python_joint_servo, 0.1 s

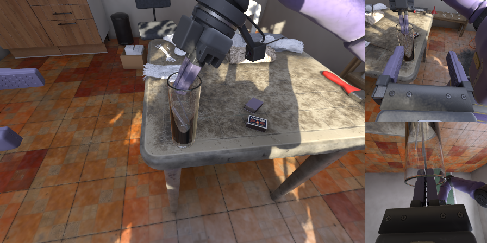R joints 123 37 -81 90 -55 89 134, 404 -41 165, -13 47 -88, -97 -26 0, 2. L joints 38 52 19 129 -48 70 -30, 311 125 225, 14 -99 -7, -99 -13 -6, 68. Torso joints 106. Camera 186 -11 320, 65 -10 -75, -15 -99 0
right.servo_j([2.140, 0.638, -1.413, 1.562, -0.960, 1.546, 2.345])
right.gripper.move(0.002)
left.servo_j([0.660, 0.902, 0.334, 2.254, -0.836, 1.227, -0.515])
left.gripper.move(0.068)
torso.move(0.106)

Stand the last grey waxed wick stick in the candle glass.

right.servo_j([2.132, 0.637, -1.428, 1.586, -0.984, 1.534, 2.354])
right.gripper.move(0.012)
